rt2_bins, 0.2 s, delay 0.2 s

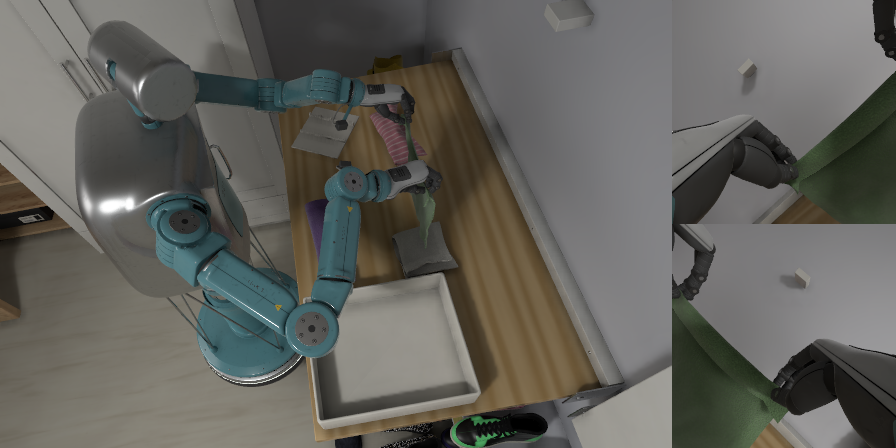R 573 -229 1083, 46 3 -89, 89 -2 46, 1, tips 16 41 123, 22 57 125, 5 58 125. L 618 -11 1084, 46 -10 -88, -86 19 -47, 0, tips 16 -39 125, 22 -54 126, 4 -54 127. Base. Camera 270 -777 1915, 9 54 -84, 94 -32 -11

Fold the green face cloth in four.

0 127 141 128 128 131 131 255 128 128 128 128 128 128 128 128 128 126 141 127 127 130 127 255 128 128 128 128 128 128 128 128 128 128 128 128
